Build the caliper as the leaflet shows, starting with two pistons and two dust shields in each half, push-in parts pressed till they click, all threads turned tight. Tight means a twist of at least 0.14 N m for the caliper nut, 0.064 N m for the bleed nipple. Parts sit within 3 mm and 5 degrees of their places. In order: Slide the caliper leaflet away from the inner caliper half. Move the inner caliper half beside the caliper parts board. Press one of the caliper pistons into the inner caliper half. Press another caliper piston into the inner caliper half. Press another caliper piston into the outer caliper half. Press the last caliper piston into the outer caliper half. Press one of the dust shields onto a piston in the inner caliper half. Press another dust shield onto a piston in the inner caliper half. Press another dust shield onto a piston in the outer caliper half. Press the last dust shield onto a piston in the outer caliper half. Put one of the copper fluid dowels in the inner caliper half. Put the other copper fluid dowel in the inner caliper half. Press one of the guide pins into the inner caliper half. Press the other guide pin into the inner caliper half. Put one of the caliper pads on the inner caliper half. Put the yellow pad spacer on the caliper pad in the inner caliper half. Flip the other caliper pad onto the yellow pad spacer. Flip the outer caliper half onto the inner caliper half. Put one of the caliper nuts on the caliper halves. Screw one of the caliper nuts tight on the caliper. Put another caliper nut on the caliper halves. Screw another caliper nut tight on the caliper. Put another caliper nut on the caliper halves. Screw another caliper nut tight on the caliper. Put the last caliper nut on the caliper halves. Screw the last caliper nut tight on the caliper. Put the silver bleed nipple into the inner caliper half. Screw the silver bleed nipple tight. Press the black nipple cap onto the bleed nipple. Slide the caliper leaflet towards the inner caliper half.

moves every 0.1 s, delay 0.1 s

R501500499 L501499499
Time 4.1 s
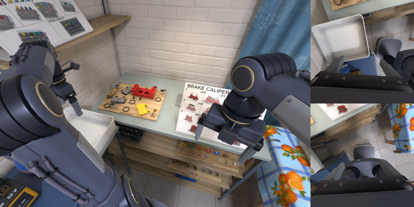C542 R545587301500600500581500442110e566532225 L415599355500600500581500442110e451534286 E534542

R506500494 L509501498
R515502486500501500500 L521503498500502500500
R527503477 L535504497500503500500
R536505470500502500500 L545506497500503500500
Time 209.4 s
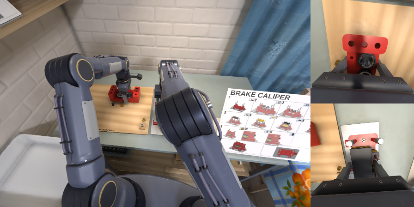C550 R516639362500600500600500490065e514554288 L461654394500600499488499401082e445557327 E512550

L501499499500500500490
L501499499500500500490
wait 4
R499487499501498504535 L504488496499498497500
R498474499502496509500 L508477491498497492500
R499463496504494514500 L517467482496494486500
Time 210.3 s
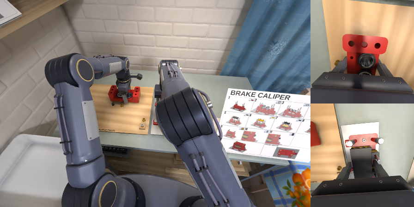C550 R515634362495600501600505493065e518551286 L463652392506600497490498401082e443556325 E512550

R499461492506492518500 L523464474494492483500
R500467487508492520500e537473481 L528461469492491481500
R502476483509492521500e539476480 L528461469492491480500
R501482481509492521500 L528463469492491480500
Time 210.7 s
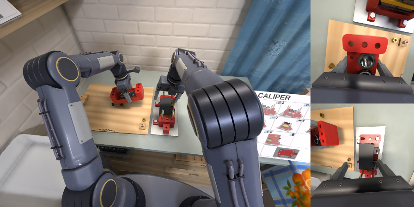C550 R515622359472596508596528504100e533540278 L471640382529595490499490401082e435550317 E512550

R502483480509492521500 L527466470492492480500
R503483480509492521500 L528465470491492479500
R503482479509492521500 L528465469491491479500
R503482479509491521500 L528465469491492479500
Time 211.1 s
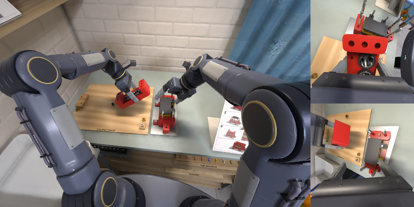C550 R515615351444581516582553520100e551533270 L482628370557581484507476403082e429546309 E512550

R504482479509492520500 L527465469490493480500
R504482479511493520500 L527464469488494480500
R504481479512495520500e525498487 L527463468487496480500
R504481479513496520500 L526464468486497480500
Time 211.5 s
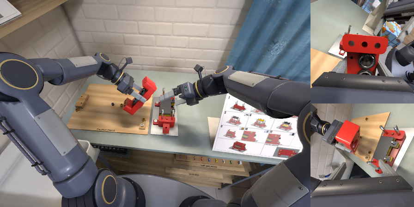C550 R516607342420556520559570539100e564532264 L494614356580556480507458410082e426543302 E512550

R505481480513497521500 L526464468486497479500
R505481479513497520500 L526464469486497480500
R506481479513497520500 L526463469486497480500
R506481479513496520500 L525464470486497480500
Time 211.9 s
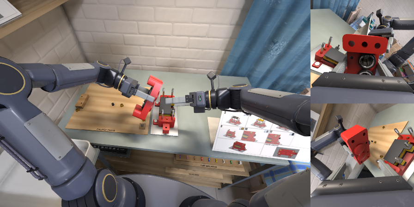C550 R518601335408531525539575553100e571532260 L503602345592531475498442419082e424541297 E512550

R506482480513496519500 L522466471487497480500
R504485483511497515500 L518471477489497484500
R503488487508498511500 L513477482492498488500
R502494492504499506500 L507487490496499493500
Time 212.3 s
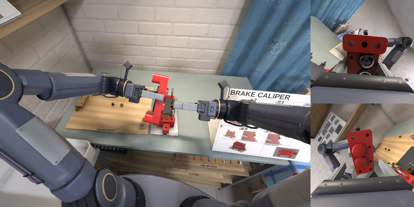C550 R519594328403504524519571567100e574534262 L511590335597504477487431429082e424540294 E512550

hold
hold
hold
hold
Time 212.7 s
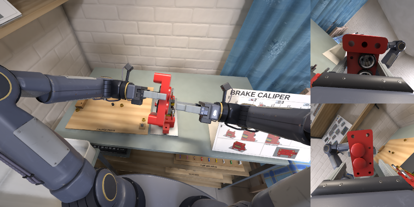C550 R520593327403500523517571569100e574534262 L512589334597500478484430430082e424540294 E512550

hold
hold
R499500498
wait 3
R493500501500500501500
R484500502501500501500
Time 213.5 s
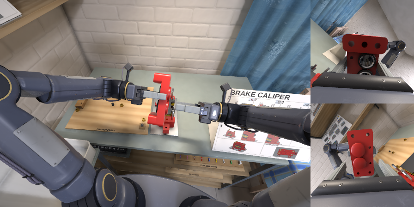C550 R519593327403500523516571569100e574534263 L512589334597500478484430430082e424540294 E512550

R476500503
R474500504
R476500504e488501510
R481499503e489501507
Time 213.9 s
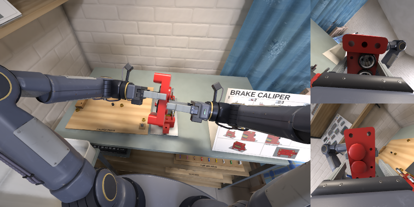C550 R510594329403499523516570569100e570534266 L512589334597500478484430430082e424540294 E512550

R490499501
R497499499500500501500
hold
R501499499500500500460
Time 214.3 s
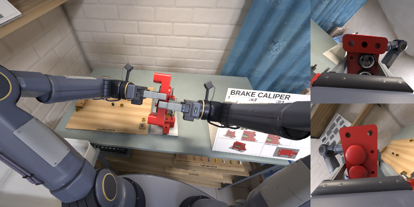C550 R506594330403499523515570569100e569534267 L512589334597500478484430430082e424540294 E512550

R500499499500500500460
R500499498500500500460
hold
R501499499501500500460
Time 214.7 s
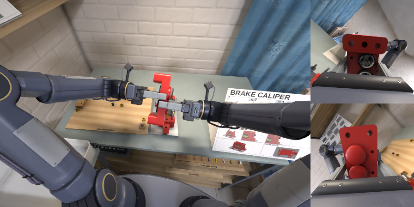C550 R506593330403499523515571569082e569534267 L512589334597500478484430430082e424540294 E512550

R501500499501500500490
R500500499500500500490
R500499499500500500490
hold
hold
